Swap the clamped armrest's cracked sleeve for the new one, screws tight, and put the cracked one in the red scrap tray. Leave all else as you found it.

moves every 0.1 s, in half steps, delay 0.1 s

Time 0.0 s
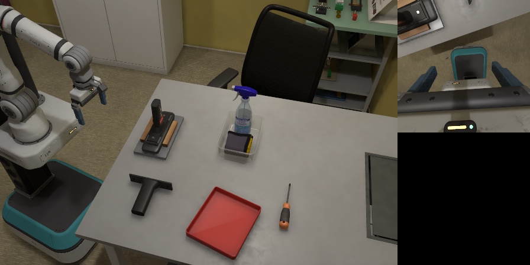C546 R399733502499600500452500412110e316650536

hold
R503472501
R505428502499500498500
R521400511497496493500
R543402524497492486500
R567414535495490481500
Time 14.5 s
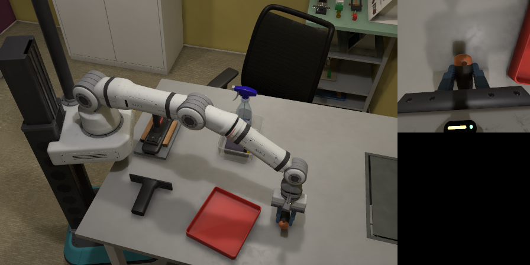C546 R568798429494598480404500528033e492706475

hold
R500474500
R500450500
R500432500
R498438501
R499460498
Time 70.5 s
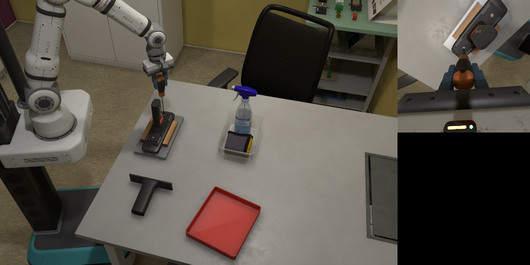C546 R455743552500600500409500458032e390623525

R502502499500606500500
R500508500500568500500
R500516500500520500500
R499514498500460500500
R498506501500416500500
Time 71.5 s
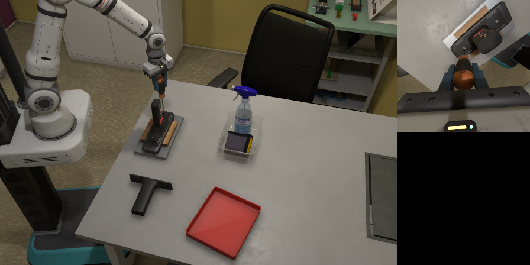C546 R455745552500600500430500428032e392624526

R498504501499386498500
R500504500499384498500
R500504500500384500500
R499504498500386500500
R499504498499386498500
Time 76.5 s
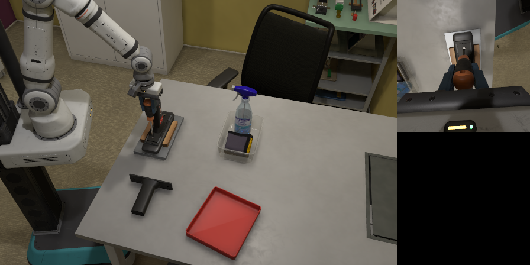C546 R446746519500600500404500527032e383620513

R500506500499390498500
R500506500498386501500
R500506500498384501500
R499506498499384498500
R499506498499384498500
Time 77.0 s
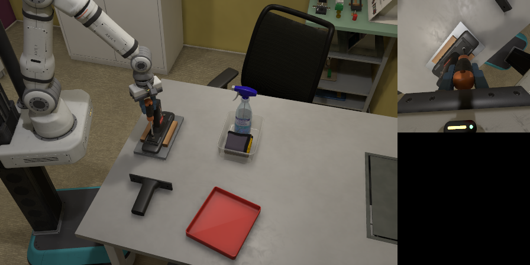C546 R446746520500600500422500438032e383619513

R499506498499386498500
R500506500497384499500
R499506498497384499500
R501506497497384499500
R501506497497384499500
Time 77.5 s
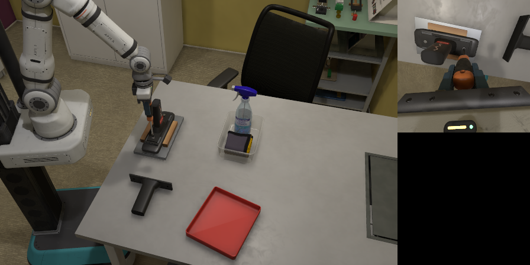C546 R445746519500600500510500401032e382619513

R501506497497384499500
R501506497497384499500
R501506497497384499500
R502506499497384499500
R502506499497386499500
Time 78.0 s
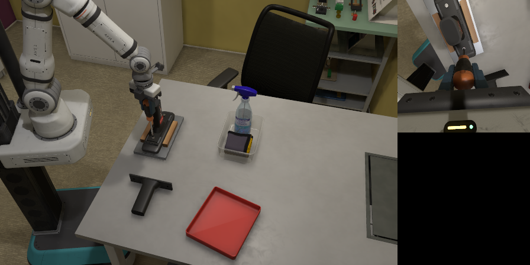C546 R445746519500600500590500456032e382619513

R504506499500386500500
R504506499500384500500
R502506499499384498500
R500506500499384498500
R502506499499384498500
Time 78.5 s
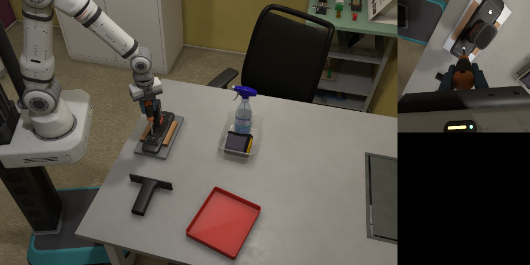C546 R446746519500600500586500551032e383619513

R502506499499384498500
R503506501497392499500
R501506502497430499500
R502506499500470500500
hold
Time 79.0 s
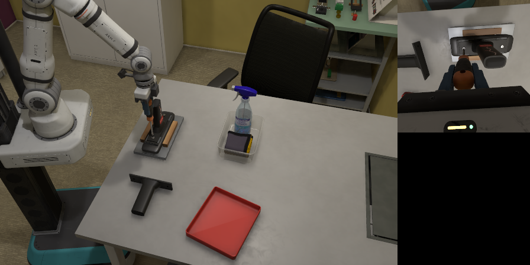C546 R446746519500600500522500598032e383619513

hold
hold
R500496500
R500488500499506498500
R500486500499544498500
R498492501500584500500
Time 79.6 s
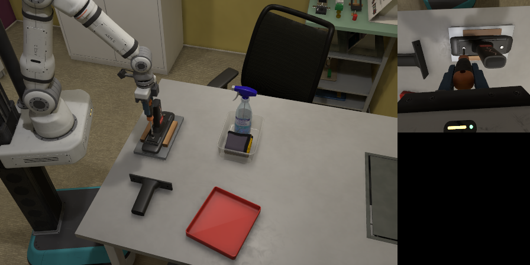C546 R446745519500600500522500597032e382619513

R499498498501608502500
R499500498500612500500
R497500499500612500500
R498498501500612500500
R500498500502614499500
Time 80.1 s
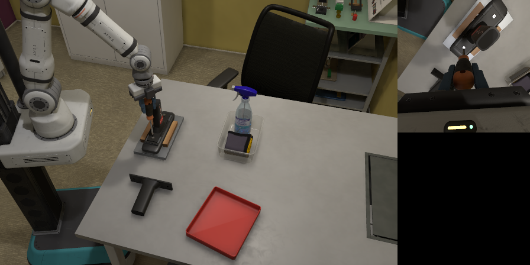C546 R446744519500600500589500546032e381619513

R500500500502614499500
R498500501500612500500
R499500503501612502500
R499498503501614502500
R498498501502614499500
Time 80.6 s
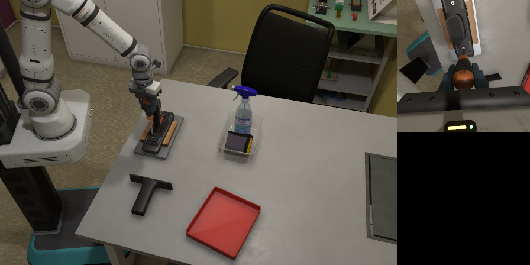C546 R446744519500600500587500451032e381619513

R500500500502612499500
R501500502500612500500
R501500502501614502500
R501498502500614500500
R500500500502612499500
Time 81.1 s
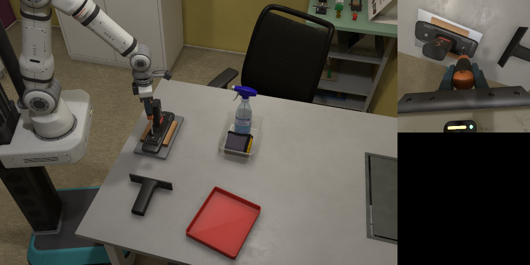C546 R446744519500600500507500400032e381619513

R500500500502612499500
R500500500502614499500
R501498502500614500500
R501498502500612500500
R502500499500612500500
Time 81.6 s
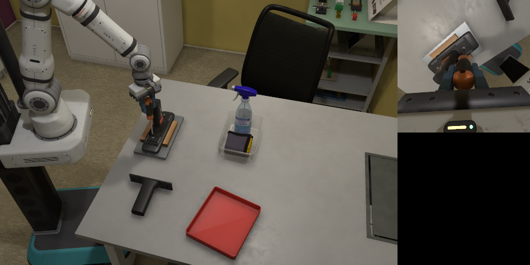C546 R446744519500600500420500440032e381619513

R502500499502612499500
R502500499502606499500
R500508500500570500500
R500516500500522500500
R500514500500460500500
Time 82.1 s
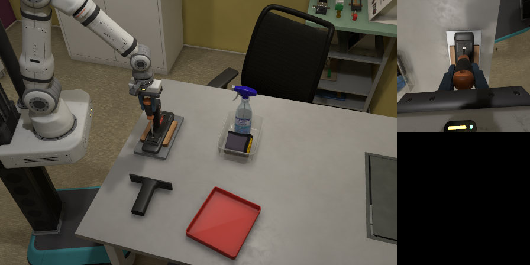C546 R446745519500600500403500524032e382619513

R500506500500416500500
R498504501500392500500
R498504501498386501500
R497504499497384499500
R497504499499384498500
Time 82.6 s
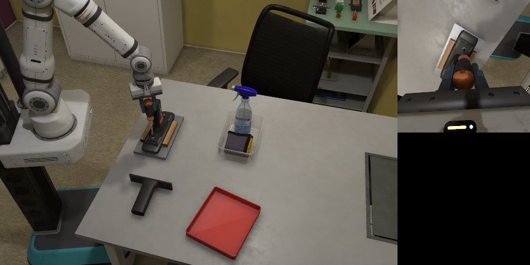C546 R446746520500600500408500460032e383619513

R499504498500386500500
R501504497498386501500
R499504498497384499500
R499504498497384499500
R499504498497386499500
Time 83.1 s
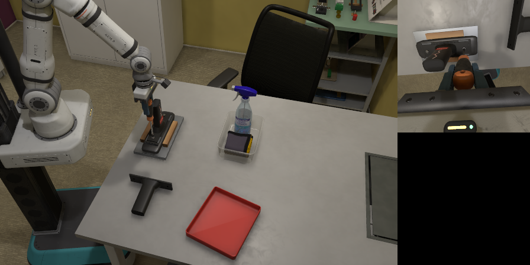C546 R446746519500600501484501401032e382619513

R501506497497386499500
R501506497497384499500
R501506497499384498500
R502506499497384499500
R502506499497386499500
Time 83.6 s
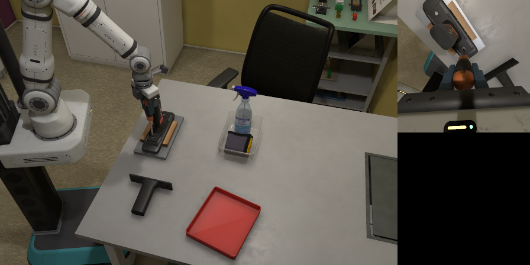C546 R445746519500600500574500433032e382619513

R502506499499386498500
R501506497500386500500
R502506499499384498500
R502506499499384498500
R502506499499384498500
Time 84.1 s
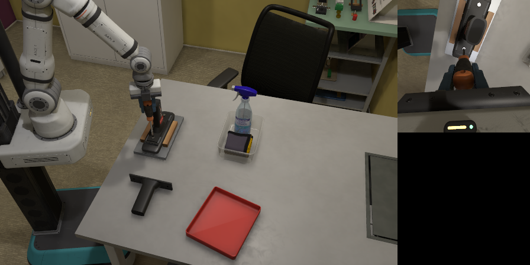C546 R446746519500600500597500524032e382619513

R502506499499386498500
R503506501497386499500
R503506501497392499500
R502506499500428500500
hold
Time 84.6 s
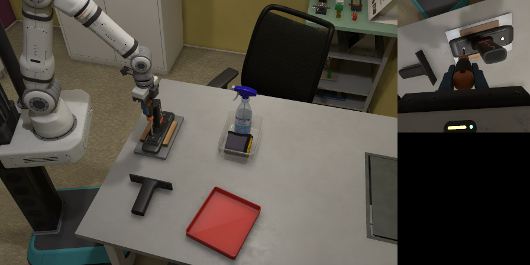C546 R446746519500600500534500594032e383619513

R500506500499494498500
hold
hold
R500496500
R500488500500506500500
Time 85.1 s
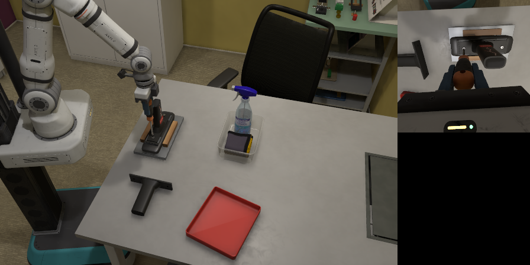C546 R446746519500600500522500598032e383619513

R500486500500542500500
R499492498500584500500
R499498498500608500500
R499500498500612500500
R498500501502612499500
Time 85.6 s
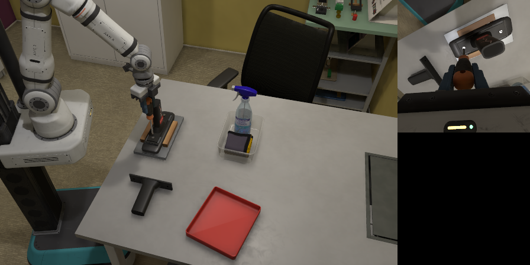C546 R446744519500600500564500576032e381619513

R498500501502614499500
R498498501500614500500
R500498500500612500500
R500500500500612500500
R498500501503614501500
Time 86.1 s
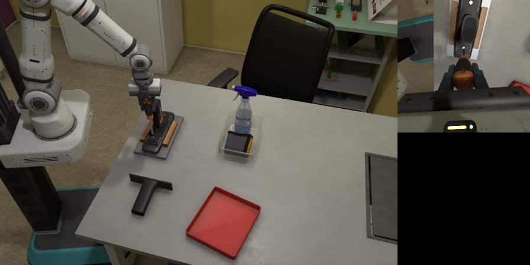C546 R446744519500600500599500488032e381619513

R498500501503614501500
R501498502500612500500
R501500502500612500500
R501500502500612500500
R500500500503614501500
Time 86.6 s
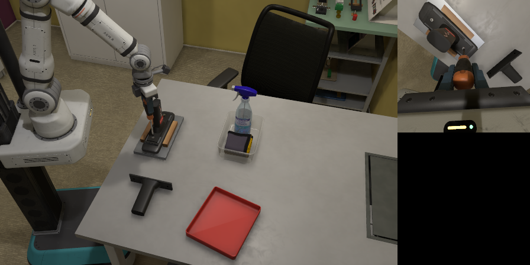C546 R446744519500600500544500410032e381619513

R500498500502614499500
R500498500500614500500
R501498502500612500500
R501500502502612499500
R500500500502612499500
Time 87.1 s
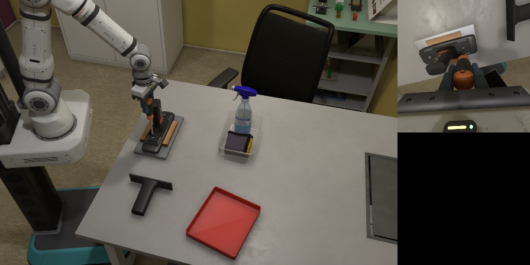C546 R446744519500600500449500414032e381619513

R500500500502614499500
R502498499501614502500
R502500499501614502500
R502500499500606500500
R500508500500568500500
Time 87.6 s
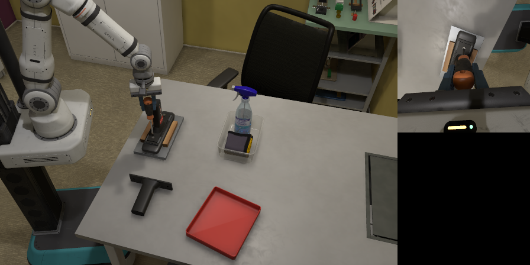C546 R446744519500600500400500496032e381619513

R498516501500520500500
R498514501500460500500
R498506501499416498500
R498504501499392498500
R500504500500386500500
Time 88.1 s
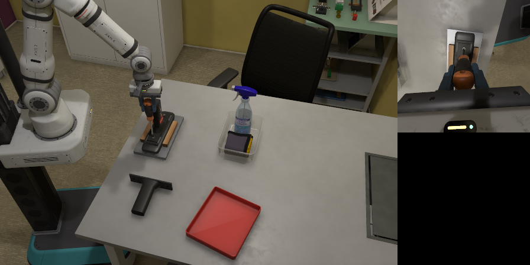C546 R446746519500600500400500498032e382619513

R500504500498384501500
R500504500498386501500
R499504498499386498500
R499504498500384500500
R499504498499384498500
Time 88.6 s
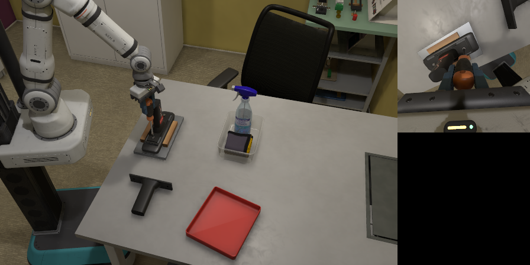C546 R446746519500600500446500416032e382619513

R500504500497384499500
R500504500497386499500
R501504497498386501500
R501504497500386500500
R501506497499384498500
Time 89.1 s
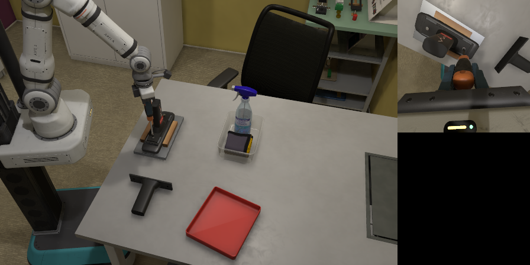C546 R446746519500600500541500409032e382619513

R500506500499384498500
R502506499497384499500
R502506499497386499500
R502506499499386498500
R502506499499384498500
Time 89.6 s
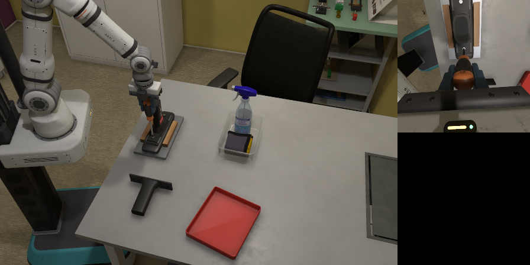C546 R446746519500600500599500485032e382619513

R502506499499384498500
R502506499499384498500
R502506499499386498500
R503506501500386500500
R503506501498392501500
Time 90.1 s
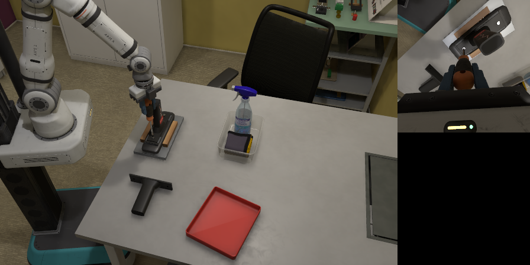C546 R446746519500600500567500575032e382619513

R500506500499428498500
R500506500
hold
R502506499500498500500
hold
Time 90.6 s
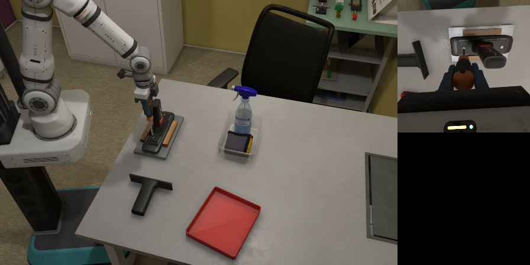C546 R446746519500600500522500598032e382619513

R500506500
R500500500
R500490500
R500486500500524500500
R500488500500566500500
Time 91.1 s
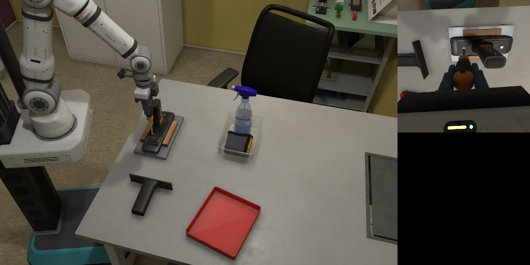C546 R446745519500600500521500598032e382619513

R500496500500598500500
R500500500500610500500
R497500499500612500500
R497498499500612500500
R498498501502614499500
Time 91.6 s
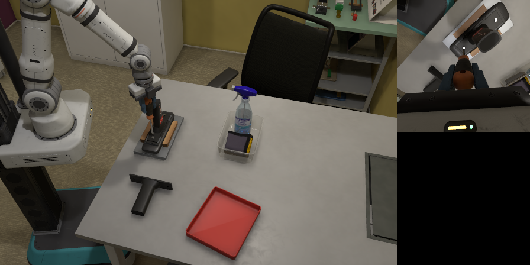C546 R446744519500600500584500554032e381619513

R498500501502614499500
R498500501501612502500
R500500500501612502500
R501500502500614500500
R499500503502614499500
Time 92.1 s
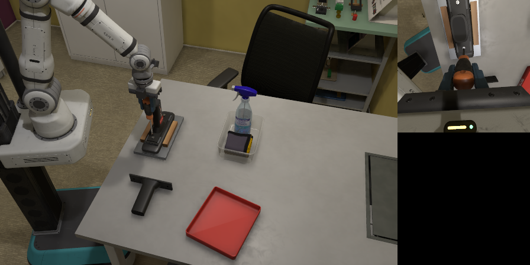C546 R446744519500600500591500460032e381619513

R499498503502612499500
R500498500502612499500
R500498500501612502500
R501500502501614502500
R501500502500614500500
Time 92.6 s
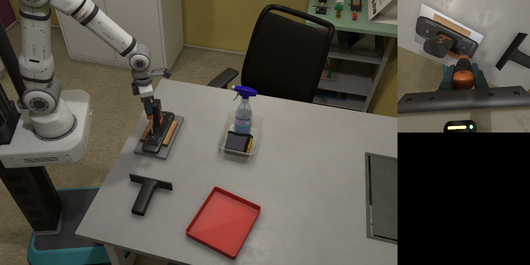C546 R445744519500600500516500401032e380619513

R501500502500614500500
R500498500502612499500
R502500499502612499500
R502500499502612499500
R500500500500614500500
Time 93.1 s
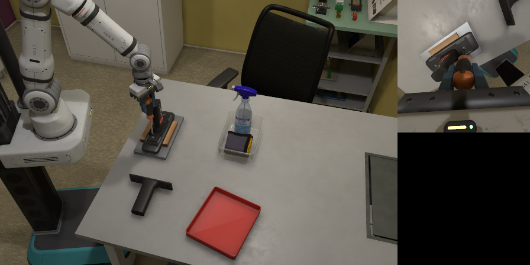C546 R446744519500600500426500433032e381619513

R500498500500614500500
R502498499500612500500
R502504499502588499500
R500514500500548500500
R500516500500492500500
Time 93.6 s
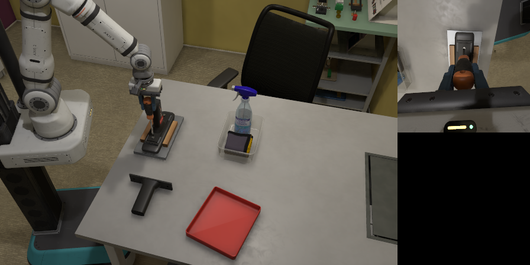C546 R446744519500600500402500520032e381619513

R500508500500436500500
R500504500500400500500
R498504501499386498500
R498504501499384498500
R497504499499386498500
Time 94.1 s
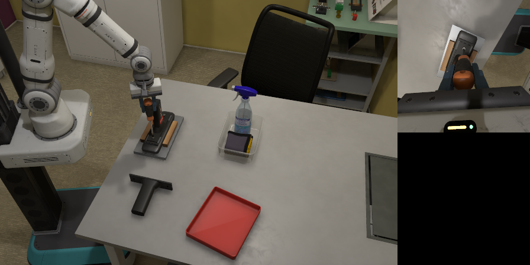C546 R446746519500600500405500469032e382619513

R500504500498386501500
R500504500498386501500
R499504498498384501500
R499504498499384498500
R499504498499386498500
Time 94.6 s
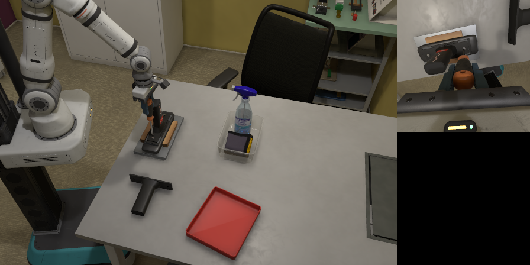C546 R446746519500600500474500404032e382619513

R499504498497386499500
R501504497497384499500
R501504497497384499500
R501506497498386501500
R501506497497386499500
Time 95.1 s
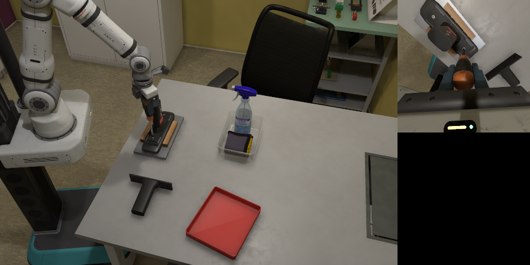C546 R445746519500600500567500425032e382619513

R501506497499384498500
R501506497499384498500
R502506499497386499500
R502506499497386499500
R502506499497384499500
